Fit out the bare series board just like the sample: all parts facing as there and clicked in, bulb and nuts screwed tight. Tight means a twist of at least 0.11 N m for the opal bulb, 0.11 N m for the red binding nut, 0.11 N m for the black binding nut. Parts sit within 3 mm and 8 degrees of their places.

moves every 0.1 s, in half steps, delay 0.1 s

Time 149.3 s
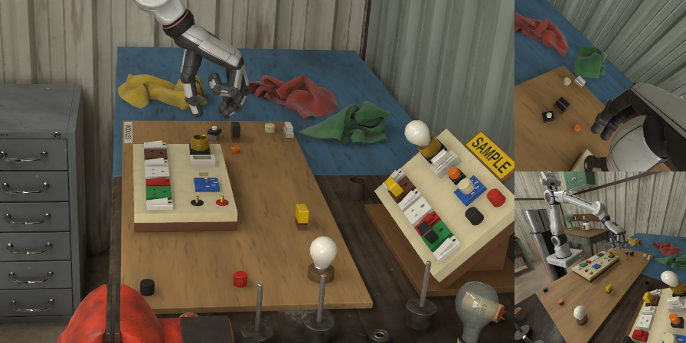C525 R486661674500600498593501538038t521537677i533596678m509596678r486557594l469556584e368568614

R500500562504444500500
R500504564504444502500
R498506566506442502500
R498510566506442502500
R498512562504444502500
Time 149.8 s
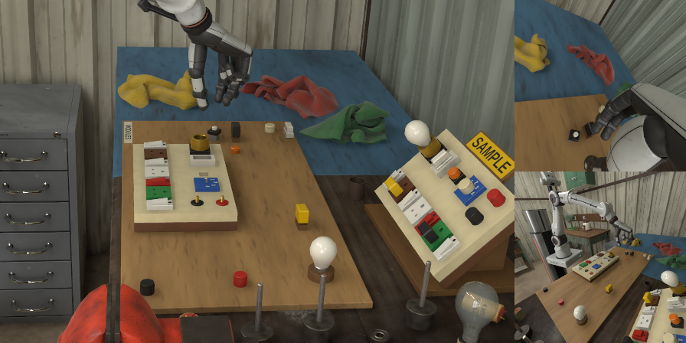C525 R486662692500600498560502580038t521537677i533596678m509596678r486557594l469556584e380571620

R498512544504460502500
R498506518504482502500
hold
R500498498
R500500498502502500500
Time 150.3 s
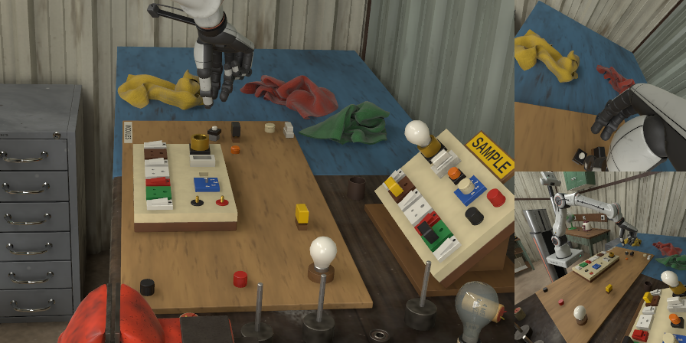C525 R486664701500600499534501594038t521537677i533596678m509596678r486557594l469556584e389576625

R500514498
R502534496
R504552496
R504556496
R502548496
